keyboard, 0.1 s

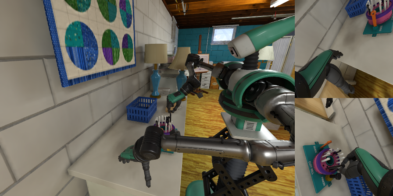R 146 360 757, -15 96 23, -95 -7 -32, 1, tips 16 35 124, 16 57 126, 6 45 63, -10 43 56, -22 42 51. L -36 412 370, -1 100 -1, 56 -1 -83, 96, tips 15 17 120, 21 -111 122, 4 -112 123, -12 -112 118, -28 -109 99. Base. Camera 548, 0 34 94, 100 1 0

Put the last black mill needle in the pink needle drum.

R> d1 f1 x1
